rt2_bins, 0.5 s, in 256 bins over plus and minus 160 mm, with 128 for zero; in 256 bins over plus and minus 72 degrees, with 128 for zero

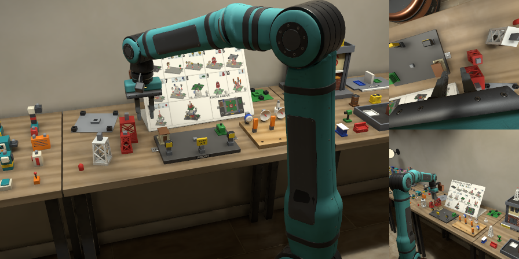R 567 354 125, 0 -1 -100, -4 100 -1, 30. Camera -605 434 707, 86 -18 -48, -20 -98 0

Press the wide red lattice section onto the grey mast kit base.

0 173 165 130 128 128 126 186
